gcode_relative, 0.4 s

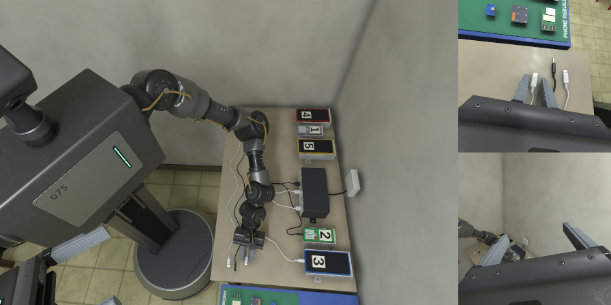R 389 -67 746, 36 93 -7, 86 -30 41, 110. L 445 144 16, 26 -55 -79, -90 -43 -1, 23. Base. Camera 569 10 1104, -37 36 -86, 78 62 -7

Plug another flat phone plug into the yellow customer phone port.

T2 G91 G1 X0.1 Y0.2 Z-0.3 A0.0 B0.0 C0.0 S0.0
